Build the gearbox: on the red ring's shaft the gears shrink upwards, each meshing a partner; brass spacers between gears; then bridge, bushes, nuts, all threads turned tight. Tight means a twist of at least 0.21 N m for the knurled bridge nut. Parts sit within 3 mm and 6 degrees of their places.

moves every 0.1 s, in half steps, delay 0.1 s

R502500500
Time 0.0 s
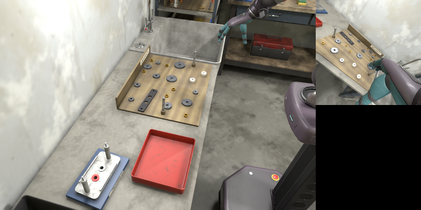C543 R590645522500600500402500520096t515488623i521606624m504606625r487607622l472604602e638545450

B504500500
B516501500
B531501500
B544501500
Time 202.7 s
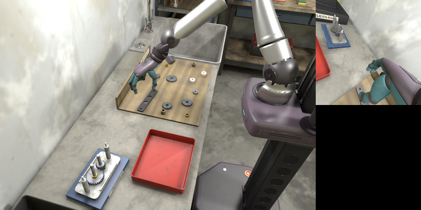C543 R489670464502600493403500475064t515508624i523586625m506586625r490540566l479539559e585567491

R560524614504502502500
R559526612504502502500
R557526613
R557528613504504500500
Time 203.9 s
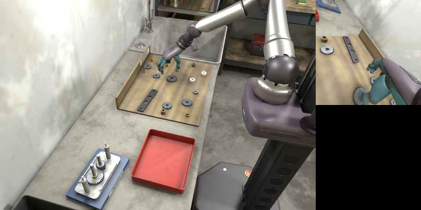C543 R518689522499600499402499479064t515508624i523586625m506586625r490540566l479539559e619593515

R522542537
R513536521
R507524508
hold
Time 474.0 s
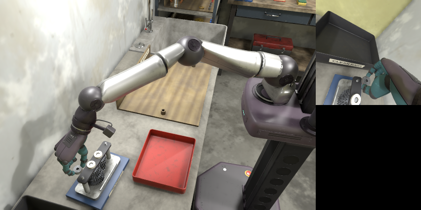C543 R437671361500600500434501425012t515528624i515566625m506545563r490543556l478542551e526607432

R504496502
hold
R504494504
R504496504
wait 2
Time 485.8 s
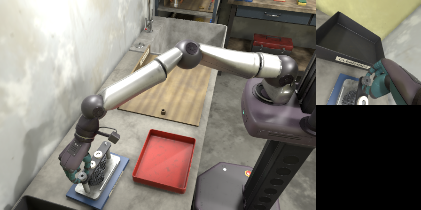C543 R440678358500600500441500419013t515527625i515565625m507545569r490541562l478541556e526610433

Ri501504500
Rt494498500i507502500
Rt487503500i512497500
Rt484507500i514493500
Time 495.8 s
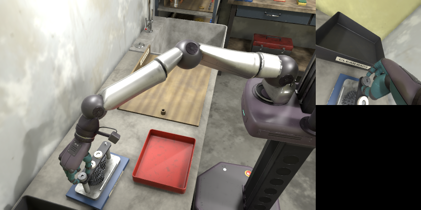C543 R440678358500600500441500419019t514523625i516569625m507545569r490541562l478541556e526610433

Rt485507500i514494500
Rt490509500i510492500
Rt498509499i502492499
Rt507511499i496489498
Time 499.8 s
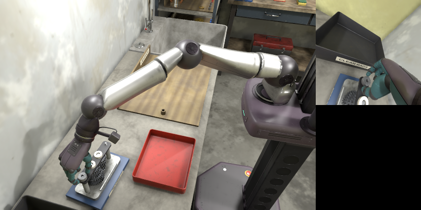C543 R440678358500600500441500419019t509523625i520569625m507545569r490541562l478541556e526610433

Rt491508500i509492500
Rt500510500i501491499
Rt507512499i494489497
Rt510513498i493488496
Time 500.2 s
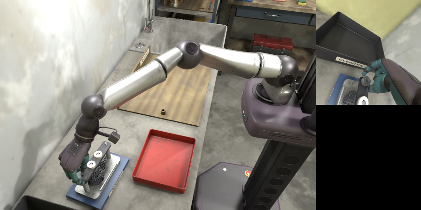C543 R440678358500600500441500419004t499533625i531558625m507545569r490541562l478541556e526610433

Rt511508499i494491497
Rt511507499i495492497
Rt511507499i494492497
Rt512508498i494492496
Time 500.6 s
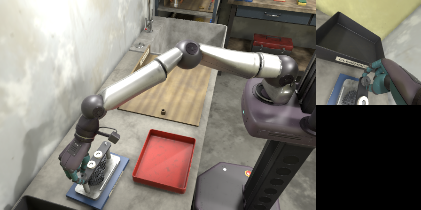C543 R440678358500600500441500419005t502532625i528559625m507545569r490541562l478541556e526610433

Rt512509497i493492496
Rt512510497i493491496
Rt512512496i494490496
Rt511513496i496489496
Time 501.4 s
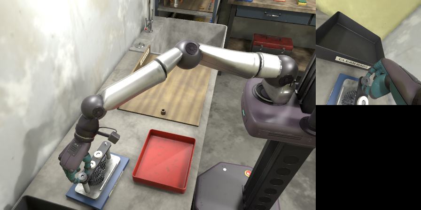C543 R440678358500600500441500419015t514526625i515566625m507545569r490541562l478541556e526610433

Rt495498500i505502500
Rt488502500i511498500
Rt485506500i514494500
Rt488508500i512493500
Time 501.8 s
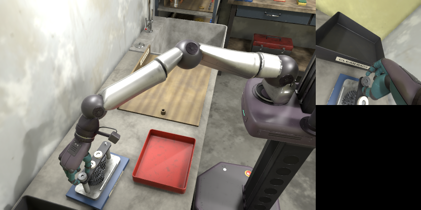C543 R440678358500600500441500419017t506524625i524568625m507545569r490541562l478541556e526610433

Rt496509499i504492499
Rt505511499i497490498
Rt510513499i493487497
Rt511507500i494491498
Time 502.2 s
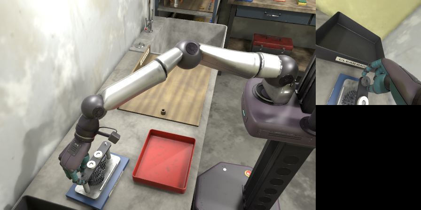C543 R440678358500600500441500419003t500534624i530558624m507545569r490541562l478541556e526610433

Rt511507500
Rt511507499i494492497
Rt511508498i494492496
Rt512509498i493492496
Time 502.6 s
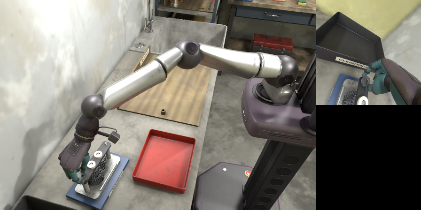C543 R440678358500600500441500419006t503531625i527560626m507545569r490541562l478541556e526610433

Rt512510497i493491496
Rt512511497i494490496
Rt511512496i495489496
Rt509513496
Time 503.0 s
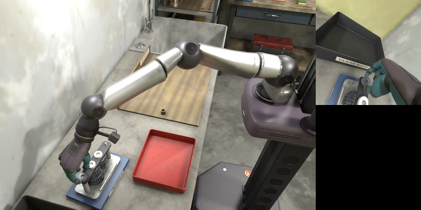C543 R440678358500600500441500419012t510528625i519564625m507545569r490541562l478541556e526610433

Rt504500500i498501500
Rt502497500i499504500
Rt501496500i500505500
Rt498497500i503503500
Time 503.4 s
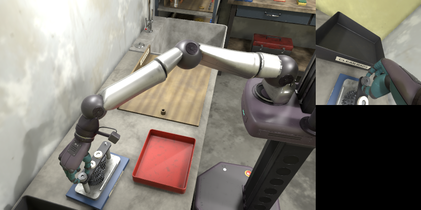C543 R440678358500600500441500419016t515525625i515567625m507545569r490541562l478541556e526610433

Rt491500500i509500500
Rt485504500i513495500
Rt485508500i513493500
Rt492509499i507492499
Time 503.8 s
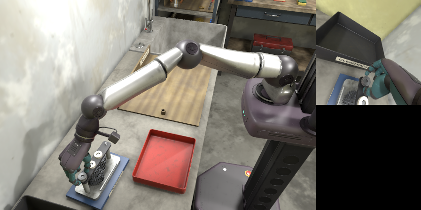C543 R440678358500600500441500419015t503525625i527566625m507545569r490541562l478541556e526610433

Rt502510499i499491498
Rt509512499i494488497
Rt510512499i493488497
Rt511507500i495492498
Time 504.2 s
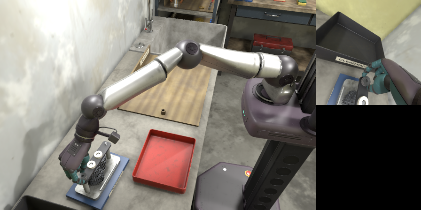C543 R440678358500600500441500419003t500534624i529558625m507545569r490541562l478541556e526610433

Ri494492497
Rt512507499
Rt512508498i493492496
Rt513509497
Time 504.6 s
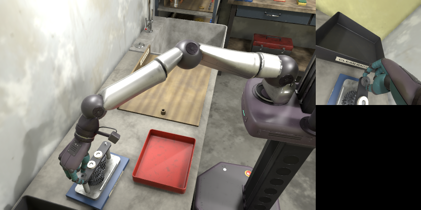C543 R440678358500600500441500419007t503531625i526560625m507545569r490541562l478541556e526610433

Rt513510497i494491496
Rt512512497i494490496
Rt511513496
Rt509513496
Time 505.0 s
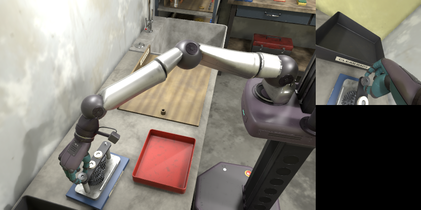C543 R440678358500600500441500419012t511528625i517564625m507545569r490541562l478541556e526610433

Rt504510497i500491497
Rt501501499i500499499
Rt500495500i499505500
Rt501496500
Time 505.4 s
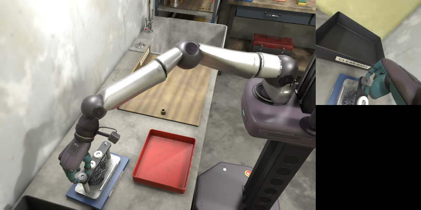C543 R440678358500600500441500419014t514526624i515566625m507545569r490541562l478541556e526610433

Ri500503500
hold
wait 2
Rm500500502r500500501l500500501
Ri500501501m499499505r500500502l500500502
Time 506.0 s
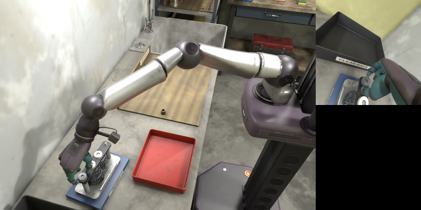C543 R440678358500600500441500419020t515523624i515570625m507545570r490541562l478541556e526610433

Rm499500502
Rt500506500i500496500m500499503r500500503l501498503
Ri500494500
Rt500505500i500494500
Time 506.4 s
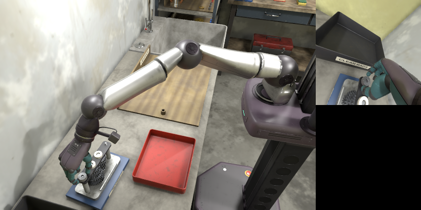C543 R440678358500600500441500419015t515526625i515567626m506543574r490541565l479539559e526610433

Rt500500499i500495500
Rt500504499i500497499
Rt501509498i501493498m500500498r500500498l500500499
Rt501514497i501489497m500500497r500500497l500500497
Rm500500497l501500497
Ri502489497m500500497r500500497l501501497
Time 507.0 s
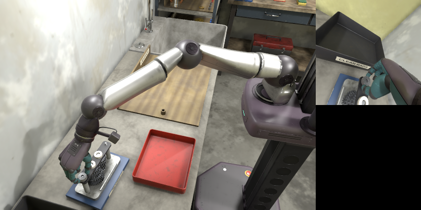C543 R440678358500600500441500419012t515527624i515565625m507543572r490541564l479539557e526610433

Rm500500497r500500497
Rm500500497l500500498
Rm500500497r500500497l500500498
hold
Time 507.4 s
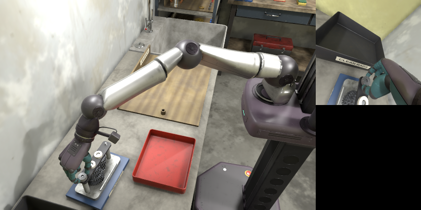C543 R440678358500600500441500419012t515527624i516565626m507543569r490540560l479539555e526610433

Ri501489497m500500497r500501497l500501498
hold
Rm500500497l500501498
Rm500501498r499501499
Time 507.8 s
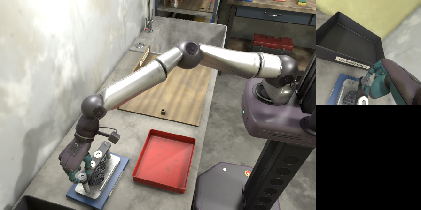C543 R440678358500600500441500419012t515527624i515565625m507543565r491541557l479541552e526610433

hold
hold
Rm500501499r500501499l500501500
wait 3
Rt501507498i501493498m500500501r500500501l500500501
Rt500496500i500504500m500500502r500499502
Rt498495500i501505500m500500503r500499502l500499502
Rt493497500i506503500r500499502l501499502
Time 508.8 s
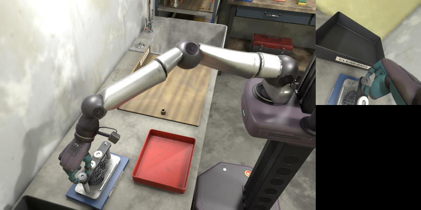C543 R440678358500600500441500419016t515525624i516567625m507545564r490542558l478542552e526610433

Rt487502500i512498500m500500502r500500502
Rt485507500i514493500m500499502r500500502l501500502
Rt490509500i510492500
Rt498510500i502491499m500500502r500500501
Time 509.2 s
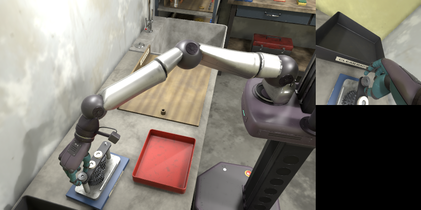C543 R440678358500600500441500419013t500527625i530564626m507544567r490542560l479541554e526610433

Rt507511500i496489498r500500501
Rt510512499i493488497l500500501
Rt511507500i494491498
Rt511507499i494492497
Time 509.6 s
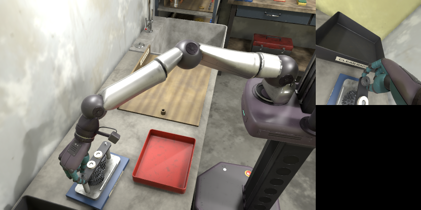C543 R440678358500600500441500419002t500534625i529558626m507545569r490542561l479541555e526610433

Rt512507499m500500501
Rt512508498i494492496r500500501
Rt512509498i493492496
Rt513510497i493491496
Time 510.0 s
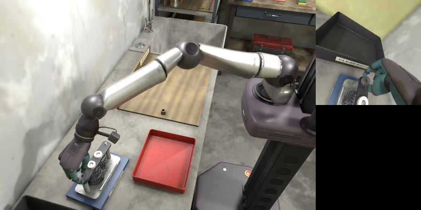C543 R440678358500600500441500419008t504530625i526561626m507545569r490542562l478541556e526610433

Rt513511496i493490496
Rt512512496i495489496
Rt510513496
Rt504500500i498501500
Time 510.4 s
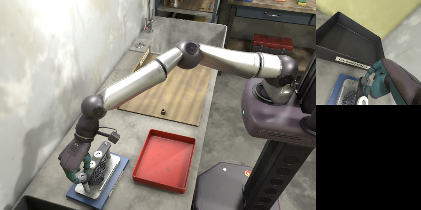C543 R440678358500600500441500419013t513527625i517564626m507545569r490542562l478541556e526610433

Rt502497500i498504500
Rt501496500i498505500
Rt496497500i503503500
Rt489500500i510500500
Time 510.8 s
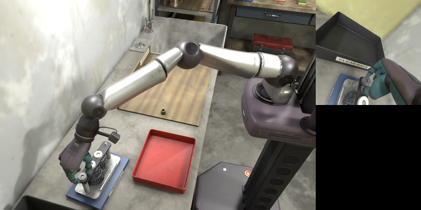C543 R440678358500600500441500419018t516524625i515569626m507545570r490542562l478541556e526610433

Rt484505500i515495500
Rt486508500i514492500
Rt494509499i507491499
Rt503511499i498490498
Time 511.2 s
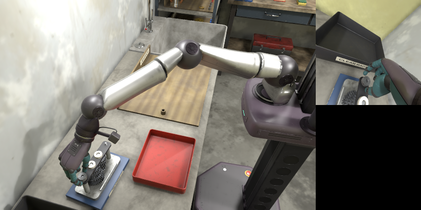C543 R440678358500600500441500419011t498528625i532563626m507545570r490542562l478541556e526610433

Rt509513499i493488497
Rt511508500i493491498
Rt511507500
Rt511507499i494492497
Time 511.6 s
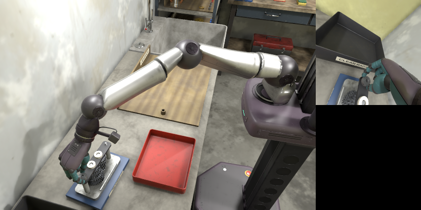C543 R440678358500600500441500419004t501533625i529559626m507545570r490542562l478541556e526610433

Rt511508498i494491496
Rt512509498i494491496
Rt512510497i493491496
Rt512511497i493490496
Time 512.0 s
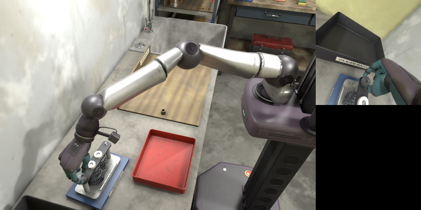C543 R440678358500600500441500419009t506529625i524562626m507545570r490542562l478541556e526610433

Rt512512496i494489496
hold
Rt504500499i497501500
Rt502498500i499503500
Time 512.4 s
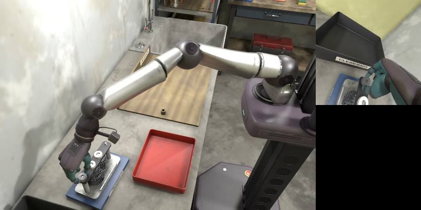C543 R440678358500600500441500419013t515527625i516564626m507545570r490542562l478541556e526610433

Rt502496500i499505500
Rt499497500i501504500
Rt492499500i508501500
Rt485503500i514496500
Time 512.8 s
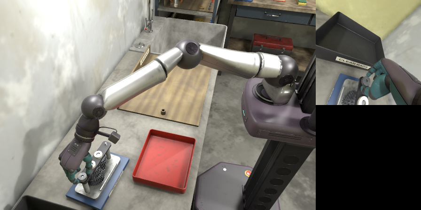C543 R440678358500600500441500419019t515523625i516569626m507545570r490542562l478541556e526610433

Rt484508500i515492500
Rt490509499i509492499
Rt499510499i501491498
Rt507512499i494489497
